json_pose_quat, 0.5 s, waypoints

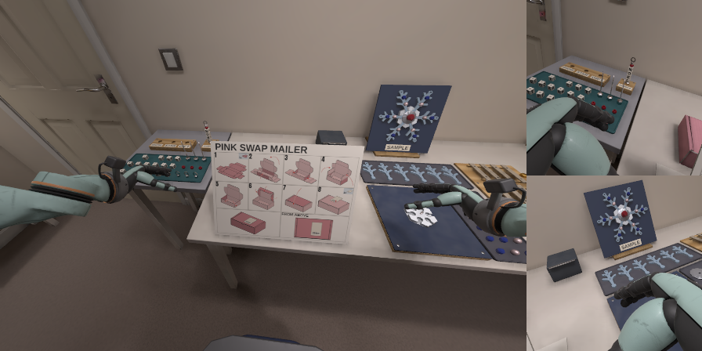R 473 -318 205, 42 66 -62, 75 -64 -16, 81, tips 13 -11 103, 18 89 104, 3 89 105. L 479 300 204, 41 -67 -62, -77 -62 16, 81, tips 13 11 103, 18 -89 104, 4 -90 106. Base. Camera 175 9 541, 71 8 -70, 10 -99 -2
{"right": {"position": [0.473, -0.318, 0.205], "rotation": [0.246, -0.831, -0.348, -0.359], "gripper": 0.081, "thumb": [0.013, -0.011, 0.103], "index": [0.018, 0.089, 0.104], "middle": [0.003, 0.089, 0.105]}, "left": {"position": [0.479, 0.300, 0.204], "rotation": [0.250, 0.827, -0.355, 0.358], "gripper": 0.081, "thumb": [0.013, 0.011, 0.103], "index": [0.018, -0.089, 0.104], "middle": [0.004, -0.090, 0.106]}, "base": [0.000, 0.000, 0.000]}

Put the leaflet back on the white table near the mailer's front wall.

{"done": true}
